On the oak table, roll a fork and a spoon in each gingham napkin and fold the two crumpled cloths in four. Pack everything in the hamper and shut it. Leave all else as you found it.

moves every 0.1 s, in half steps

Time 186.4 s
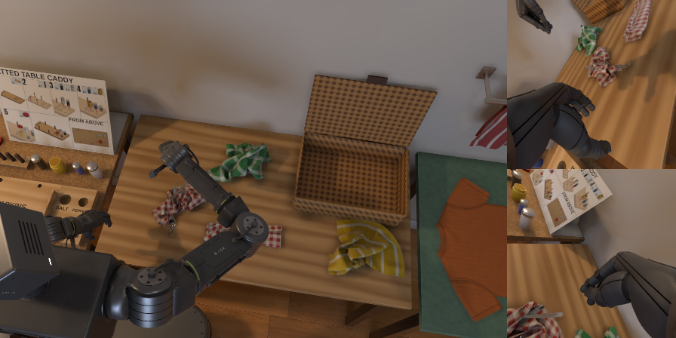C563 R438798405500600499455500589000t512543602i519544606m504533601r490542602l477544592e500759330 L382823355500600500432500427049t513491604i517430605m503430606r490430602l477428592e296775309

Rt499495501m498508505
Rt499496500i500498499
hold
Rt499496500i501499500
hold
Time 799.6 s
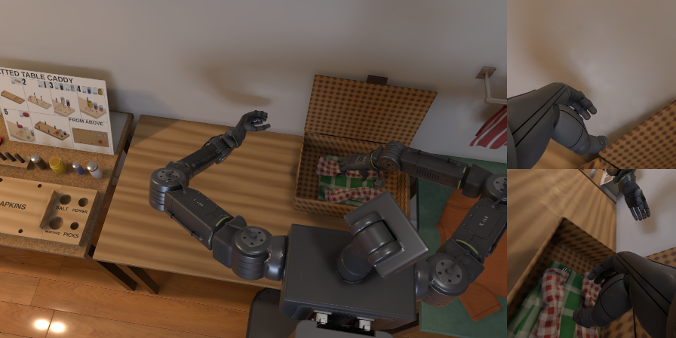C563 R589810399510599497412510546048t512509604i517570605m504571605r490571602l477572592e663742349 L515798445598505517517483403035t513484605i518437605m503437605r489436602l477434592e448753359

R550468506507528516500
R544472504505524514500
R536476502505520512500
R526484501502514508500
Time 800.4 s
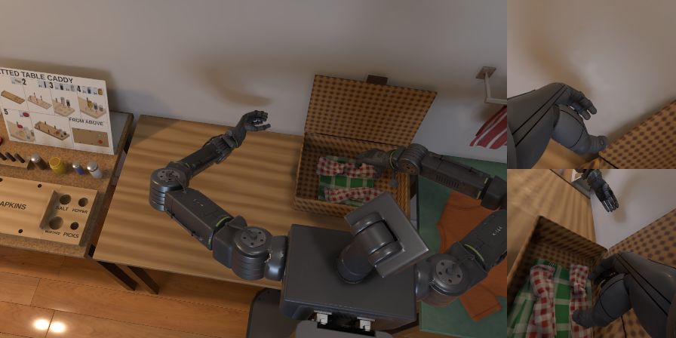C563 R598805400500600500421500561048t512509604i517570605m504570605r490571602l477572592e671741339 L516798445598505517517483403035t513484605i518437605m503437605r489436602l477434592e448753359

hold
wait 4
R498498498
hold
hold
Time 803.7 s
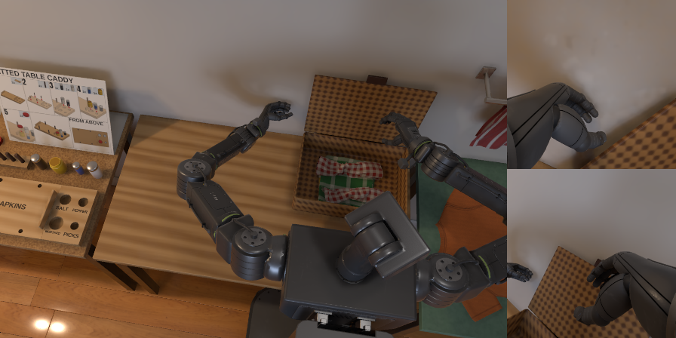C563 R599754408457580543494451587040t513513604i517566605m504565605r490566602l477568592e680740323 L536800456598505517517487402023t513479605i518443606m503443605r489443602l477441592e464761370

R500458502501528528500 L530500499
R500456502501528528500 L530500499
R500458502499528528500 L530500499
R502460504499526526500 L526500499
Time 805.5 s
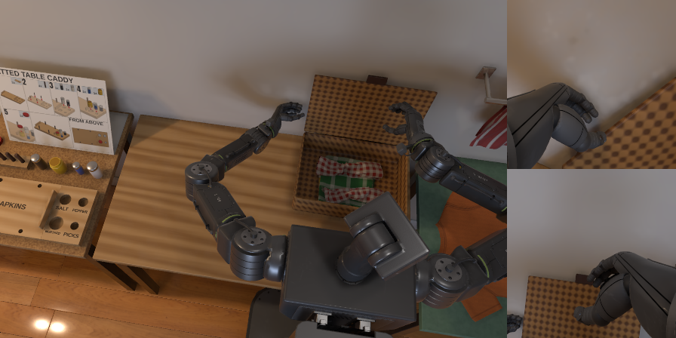C563 R599741410450566557534455582040t513513604i517566605m504565605r490566602l477568592e677741329 L546800456598505518518486403023t513479605i518443606m503444605r489443602l477441592e469765371

L528498497m501497501
L528498497
L528498497
L528496497
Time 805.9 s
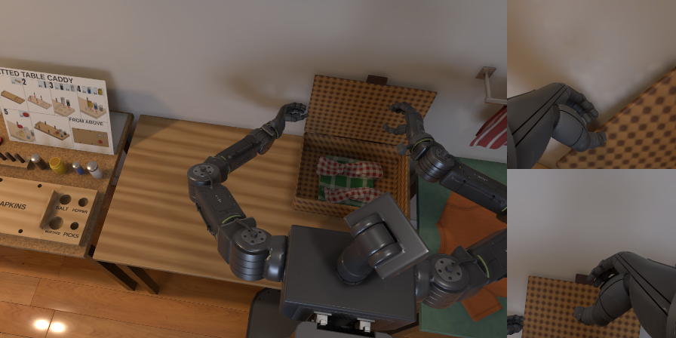C563 R599741410450566557534455582040t513513604i517566605m504565605r490566602l477568592e677741329 L549800456598505518518486403023t513479605i518443606m504443605r489443602l477441592e471767371

L530496497
L530496497m500496500
L530496497
L528496497e516500509
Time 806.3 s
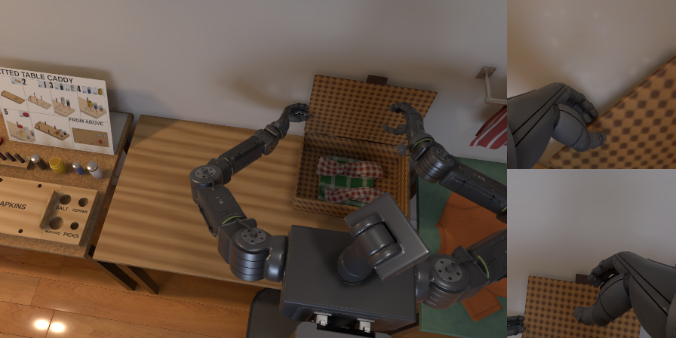C563 R599741409450566557534455582040t513513604i517566605m504565605r490566602l477568592e677741329 L553800455598505518519486403022t513479605i518443606m504444605r489443602l477441592e472770370

L530496497e516498509
L528496497m500495501
L524496497
L520496499
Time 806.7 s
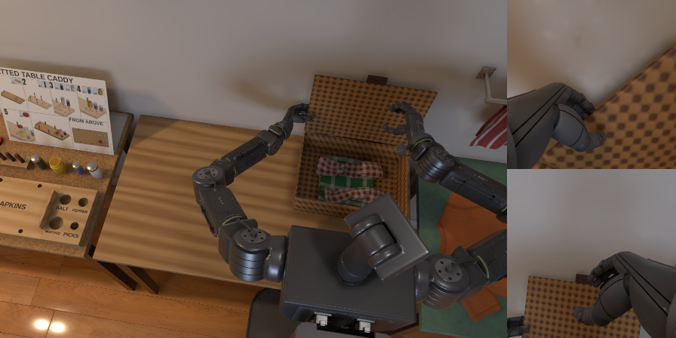C563 R599741409450566557534455582040t513513604i517566605m504565605r490566602l477568592e677741329 L556801455598505518519486403023t513479605i518443606m504444605r489443602l477441592e474771370

Lm500495501
hold
hold
L510496496506504498500m500495500
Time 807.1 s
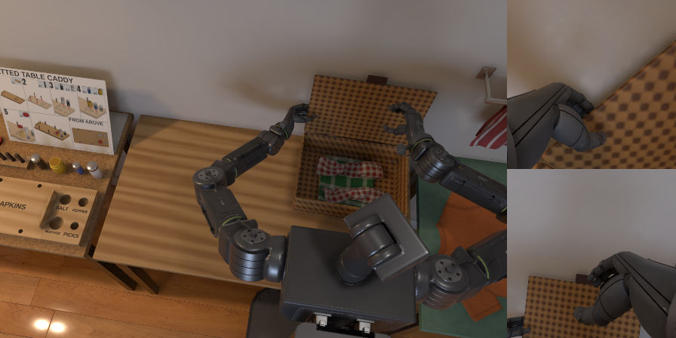C563 R599741409450566557534455582040t513513604i517566605m504565605r490566602l477568592e677741329 L556801455598505519519486403023t513479605i518443606m503444606r489443602l477441592e475772370

L510494492510504498500m500494500
L509494488512504497500
L507494486514504497500
L505494486514504497500
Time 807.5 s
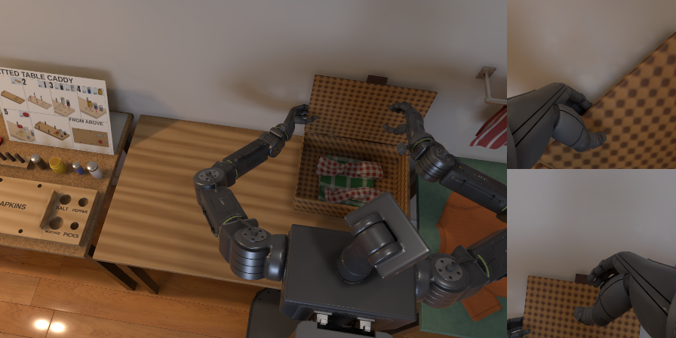C563 R600741410450566557534455582040t513513604i517566605m504565605r490566602l477568592e677741329 L557800454598503518519492402025t513479605i518443606m503439605r489443602l477441592e475773370

L503494484514504497500m500498500
L501494484514502497500m500501500
L499496484514502497500m500504500
L497498484514500497500m500504500
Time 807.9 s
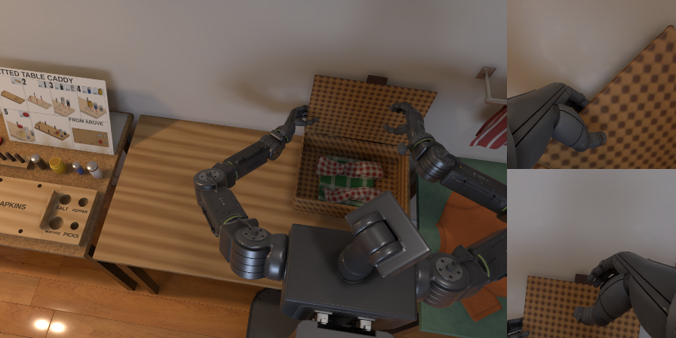C563 R600741410450566557534455582040t513513604i517566605m504565605r490566602l477568592e677741328 L558800452598500517517499402025t513479605i517442606m503440606r489443602l477441592e474773369

L497498484514500499500m500503500
L497498484512500499500m500502500
L497498484512500497500i500502499
L497498486512500497500
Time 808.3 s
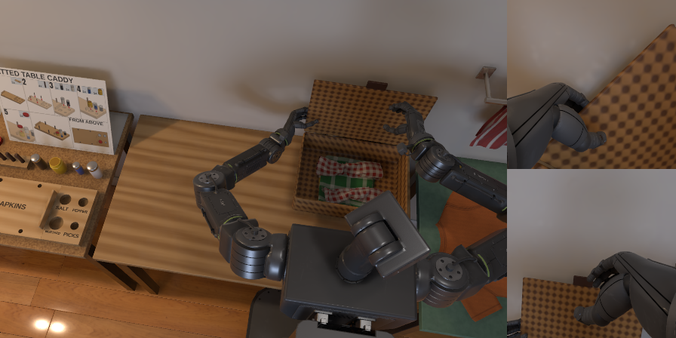C563 R600741410450566557534455582040t513513604i517566605m504565605r490566602l477568592e677741329 L557800450598498517518505402023t513479605i518442605m503443606r489443602l477441592e474774368

L497500486512500497500
L497500486514500497500
L497500486514500497500
L497500486514500497500
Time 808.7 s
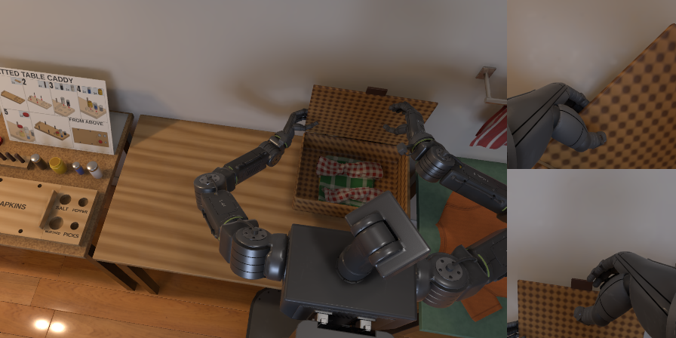C563 R600741410450566557534455582040t513513604i517566605m504565605r490566602l477568592e677741329 L557800448598496517518512402023t513479605i518443605m503443606r489443602l477441592e474776367

L497500486512500499500
L497502486512500499500
L497502486512500499500
hold
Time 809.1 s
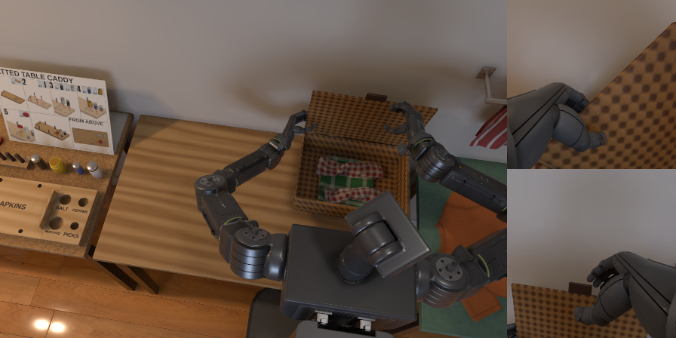C563 R600741410450566557534455582040t513513604i517566605m504565605r490566602l477568592e677741329 L557800446598494517518519403023t513479605i518443605m503443606r489443602l477441592e475777366

L500500492
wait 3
Li500500501
hold
L498498498
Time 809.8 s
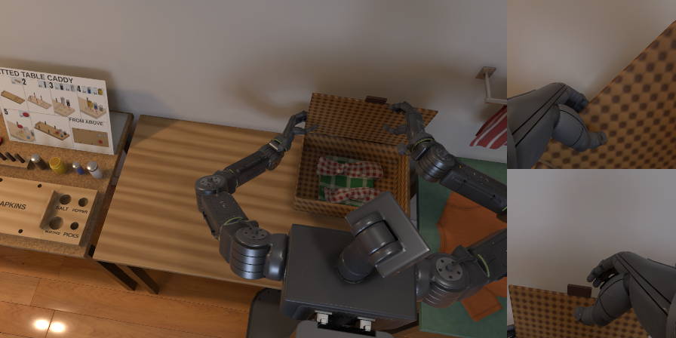C563 R600741410450566557534455582040t513513604i517566605m504565605r490566602l477568592e677741329 L557800446598494517518520404023t513479605i518443606m503443606r489443602l477441592e475777366

L496498498
hold
hold
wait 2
R498500506t500505500i500495500m500496500r500495500l500495500
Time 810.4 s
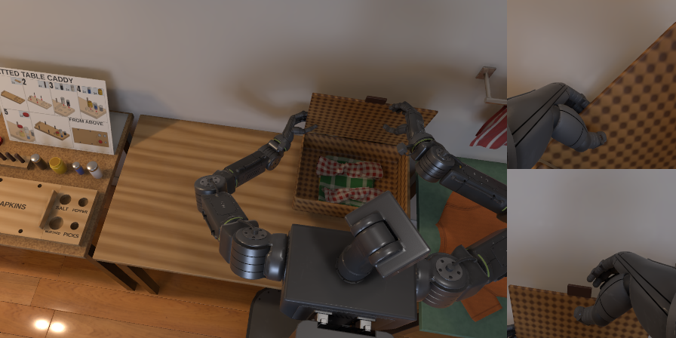C563 R600741410450566557534455582040t513513604i517566605m504565605r490566602l477568592e677741329 L556800446598494517518520404023t513479605i517443606m503443606r489443602l477441592e475777366

R497500516
R495502530m500496500r500495500l500495500
R492502538500502500500t500504500i500496500m500496500r500496500l500496500
R492502544m500496500
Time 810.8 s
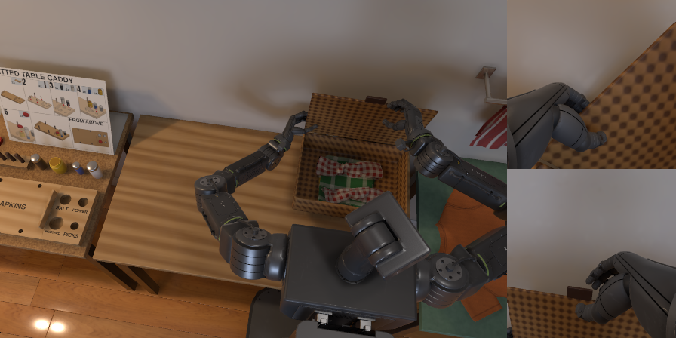C563 R599741414450566557534455582030t513518604i517560605m504561605r490561602l477562592e676742331 L556800446598494517518520404023t513479605i517443606m503443606r489443602l477441592e475777366

R492502546498502502500t500499500i501500500m500501500e480500535
R492502546t500508499i500496499m500498500
R492502546t500501500i500499500m500499500
R492502546t500506499i500497500
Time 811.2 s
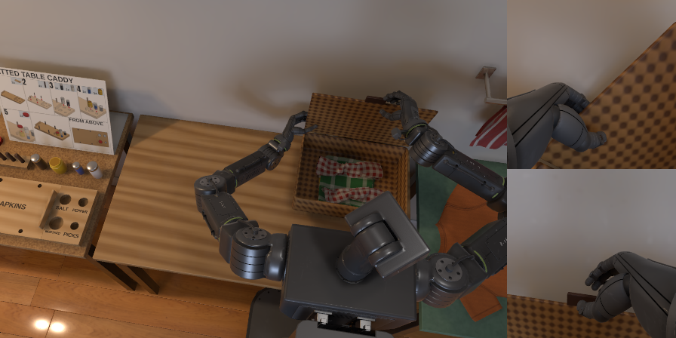C563 R598742422450566557535456582023t513523604i517557605m504558605r490559602l477560592e673742336 L556801446598494517518520404023t513479605i517443606m503443606r489443602l477441592e474777366

R492502546500502500500t501514496i500492498m500495499
R492504546t500503500i500499500m500499500
R492508544t500495502i500503501m500501501 L500498498
R494518538
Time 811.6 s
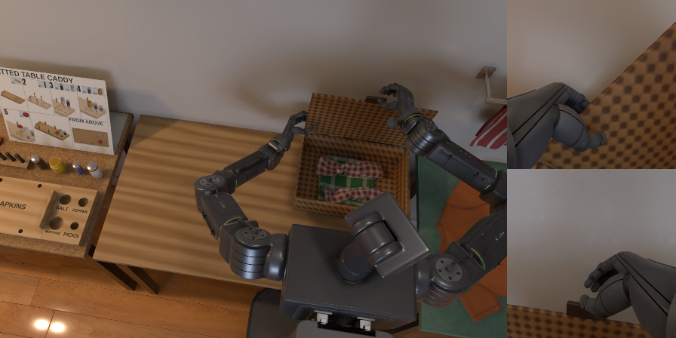C563 R597743430451566557536456582016t513527603i518555605m504556605r490559602l477560592e669743341 L556800446598494517518520404023t513479605i517443606m503443606r489443602l477441592e474777366

R495526532
R497536522
R499542514t500499500e492518504
R500544508
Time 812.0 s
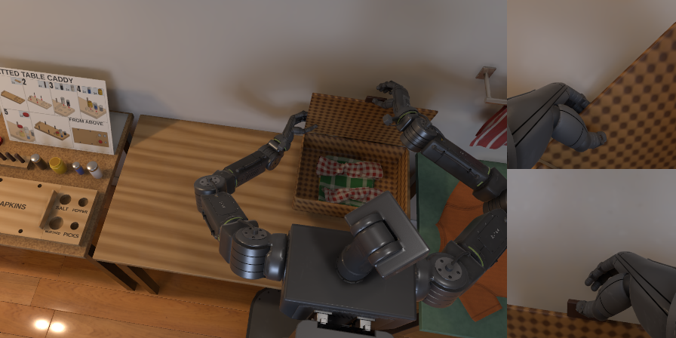C563 R596748434451566557536456582024t513521605i518558606m504558606r490559602l477560592e667746343 L556800446598494517518520404023t513479605i517443606m503443606r489443602l477441592e474777366

R500540504
R500536502498500500500
R500526500
R500518500
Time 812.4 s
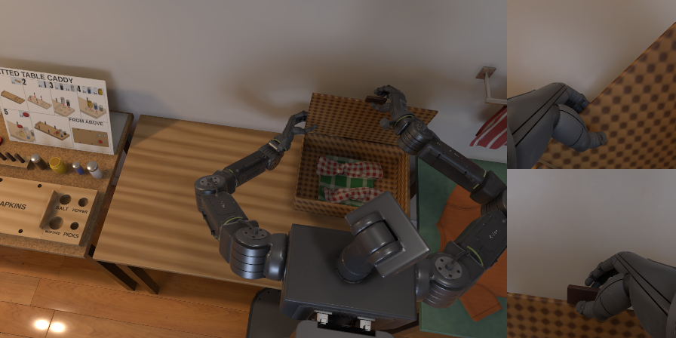C563 R597754435451566556536457583025t513521605i518558606m504558606r490559602l477560592e667748343 L556800446598494517518520404023t513479605i517443606m503443606r489443602l477441592e475777366

hold
hold
hold
hold
L490498498
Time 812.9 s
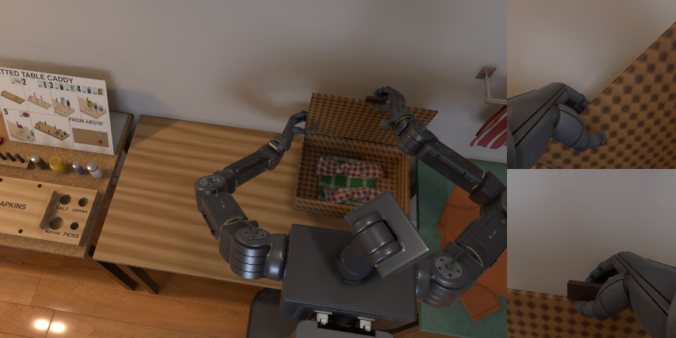C563 R597755436451566556536457583025t513521605i518558606m504558606r490559602l477560592e667749343 L556800446598494517518520404023t513479605i517443606m503443606r489443602l477441592e475777366

L480498499
L468498499
L460498500
L454498502
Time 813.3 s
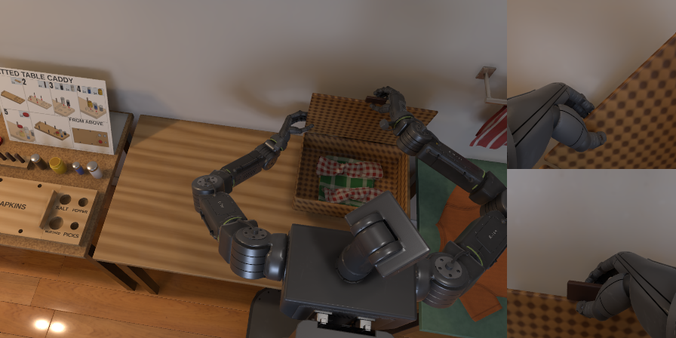C563 R597755436451566556536457583025t513521605i518558606m504558606r490559602l477560592e667749343 L552800446598494517518520404023t513479605i517443606m503443606r489443602l477441592e472776366

L452498502i500500499
L450498502
L452498500
L454498500
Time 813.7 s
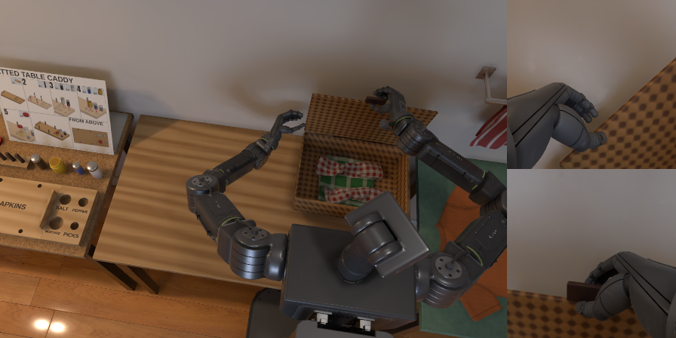C563 R597755436451566556536457583025t513520605i518558606m504558606r490559602l477560592e667749343 L545800447598494517518520404023t513479605i518443605m503443606r489443602l477441592e468774365

L458498500
L466498500
L472498499e492488504
L482498499
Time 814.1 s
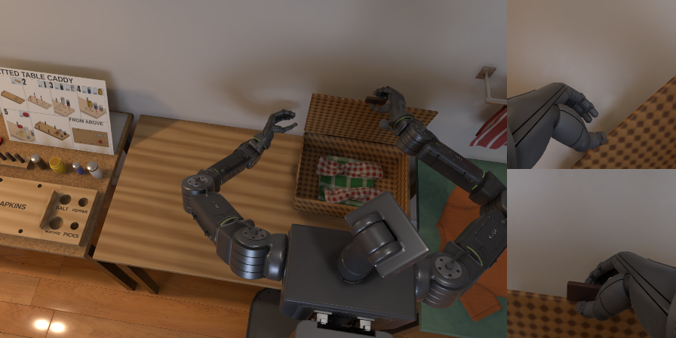C563 R597755436451566556536457583025t513520605i518558606m504558606r490559602l477560592e667749343 L539800447598494517518520404023t513479605i518443605m503443606r489443602l477441592e466772364

hold
hold
hold
hold
R497500488502500500500 L496498494502500498500
